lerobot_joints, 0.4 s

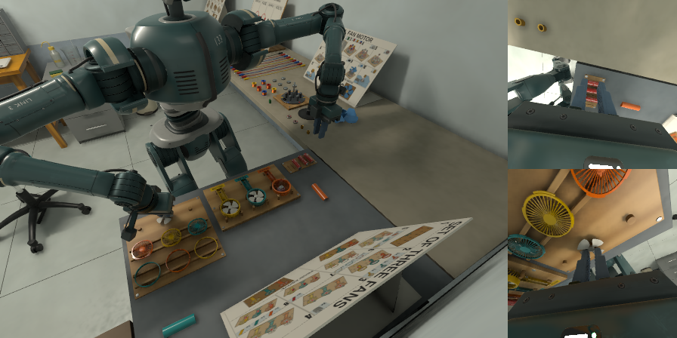R joints 91 82 -121 130 -86 67 -95, 238 -276 19, -27 26 -93, -68 -73 0, 10. L joints 110 68 -122 125 -91 75 130, 361 284 91, 0 -1 -100, 97 -25 0, 19. Torso joints 379. Base. Camera 730 -356 592, -54 48 -69, 67 74 -2
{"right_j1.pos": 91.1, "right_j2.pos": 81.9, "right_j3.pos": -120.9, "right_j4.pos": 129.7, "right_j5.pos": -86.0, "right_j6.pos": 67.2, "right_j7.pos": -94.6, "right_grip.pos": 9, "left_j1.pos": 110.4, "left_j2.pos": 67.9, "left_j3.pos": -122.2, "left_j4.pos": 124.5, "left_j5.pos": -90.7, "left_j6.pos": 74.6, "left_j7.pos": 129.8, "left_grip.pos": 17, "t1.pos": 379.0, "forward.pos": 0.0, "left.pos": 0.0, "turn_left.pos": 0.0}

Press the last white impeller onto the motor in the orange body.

{"right_j1.pos": 92.9, "right_j2.pos": 82.6, "right_j3.pos": -119.0, "right_j4.pos": 131.0, "right_j5.pos": -84.1, "right_j6.pos": 70.1, "right_j7.pos": -93.7, "right_grip.pos": 0, "left_j1.pos": 110.4, "left_j2.pos": 68.0, "left_j3.pos": -122.2, "left_j4.pos": 124.5, "left_j5.pos": -90.7, "left_j6.pos": 74.6, "left_j7.pos": 129.7, "left_grip.pos": 17, "t1.pos": 379.0, "forward.pos": -0.1, "left.pos": 0.0, "turn_left.pos": 0.0}
